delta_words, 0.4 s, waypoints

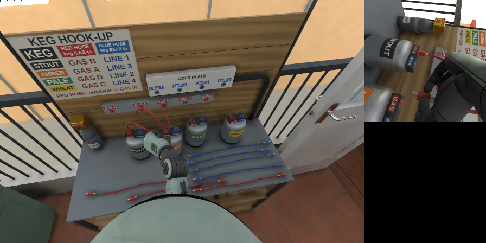R -100 684 464, 19 52 83, -96 -6 26, 6, tips 22 37 129, 24 70 131, 8 54 75, -14 52 67. Base. Camera 953, 0 78 63, 100 0 0

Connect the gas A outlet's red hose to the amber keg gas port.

R right 7 up 3 away 63 tipaway 8 cw 1 tipright 3 close 6t501511495i502491496m500500500r500500500 B500500500
